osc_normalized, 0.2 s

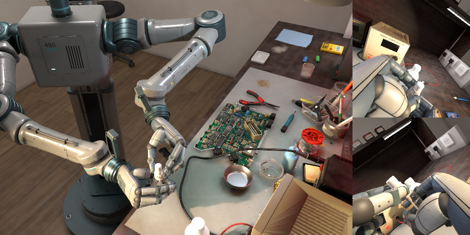R 619 326 106, 3 99 -12, 99 -2 10, 0, tips 16 37 119, 24 54 121, 5 47 119, -8 29 63, -18 31 56. L 604 301 153, 82 -40 -40, -43 -90 1, 14, tips 14 -34 120, 24 -62 123, 12 -65 123, -8 -28 64, -17 -31 56. Camera 1054 306 694, -76 6 -65, 7 100 0

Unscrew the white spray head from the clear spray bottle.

[0.000, 0.000, 0.000, 0.000, 0.000, 0.000, 1.00, 0.000, 0.000, 0.000, 0.000, 0.000, 0.000, 0.000, 0.000, 0.000, 0.000, 0.000, 0.000, 0.000, 0.000, 0.000, 0.000, 0.000, 0.000, 0.002, 0.000, 0.151, 1.00, 0.008, 0.003, 0.001, 0.000, 0.000, 0.000, -0.003, 0.003, -0.007, 0.000, 0.000, 0.000, 0.000, 0.000, 0.000]
